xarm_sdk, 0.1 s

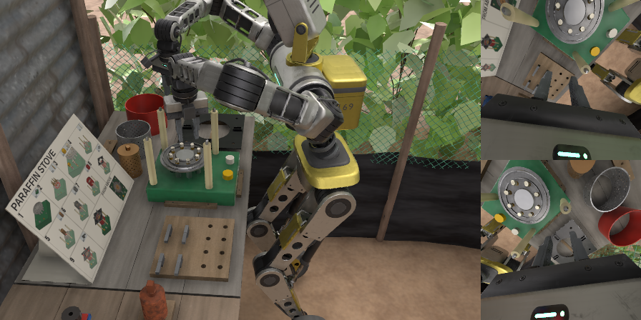R 419 -166 259, 1 0 -100, 77 -64 1, 34. L 377 86 260, 0 0 -100, -98 -19 0, 34. Base. Camera 363 1114 947, -10 -79 -60, -99 13 0
right.set_servo_cartesian([418.6, -166.5, 258.8, 179.7, -0.1, 50.3])
right.set_gripper_position(264)
left.set_servo_cartesian([376.8, 86.3, 260.4, -179.9, 0.0, -78.9])
left.set_gripper_position(263)
base.move(0.0, 0.0, 0.0)

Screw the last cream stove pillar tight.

right.set_servo_cartesian([399.6, -175.2, 258.5, 180.0, 0.3, 76.3])
left.set_servo_cartesian([397.3, 94.9, 260.2, -179.6, 0.0, -52.9])
